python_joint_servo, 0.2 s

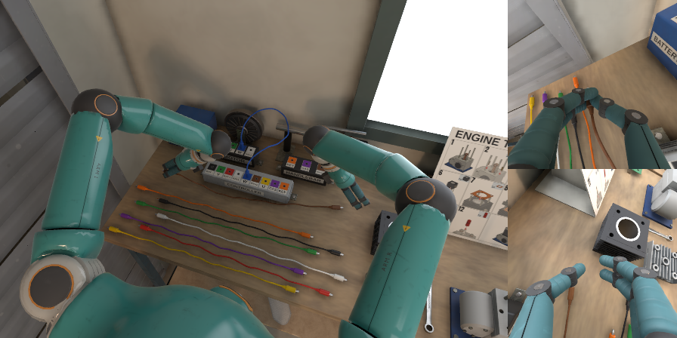R joints 121 43 -105 79 88 -99 -149, 574 -225 904, 3 -60 -80, -90 -37 25, 20, tips 0 -19 145, 12 18 146, -12 18 146. L joints 130 50 -129 97 -88 90 38, 505 332 882, -5 73 -68, 89 -28 -37, 0, tips 0 5 143, 12 0 144, -12 -14 148. Torso joints 417. Base. Camera 5 -138 1685, 57 22 -79, 34 -94 -2
right.servo_j([2.114, 0.752, -1.824, 1.383, 1.539, -1.723, -2.599])
right.gripper.move(0.020)
right.move_thumb(0.000, -0.019, 0.145)
right.move_index(0.012, 0.018, 0.146)
right.move_middle(-0.012, 0.018, 0.146)
left.servo_j([2.267, 0.875, -2.243, 1.687, -1.531, 1.571, 0.655])
left.gripper.move(0.000)
left.move_thumb(0.000, 0.005, 0.143)
left.move_index(0.012, 0.000, 0.144)
left.move_middle(-0.012, -0.014, 0.148)
torso.move(0.417)
base.move(0.000, 0.000, 0.000)

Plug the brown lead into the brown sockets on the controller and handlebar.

right.servo_j([2.104, 0.617, -1.865, 1.294, 1.479, -1.764, -2.657])
left.servo_j([2.269, 0.878, -2.243, 1.692, -1.531, 1.572, 0.656])
left.move_thumb(0.000, -0.002, 0.140)
left.move_index(0.012, 0.003, 0.142)
left.move_middle(-0.012, 0.001, 0.141)
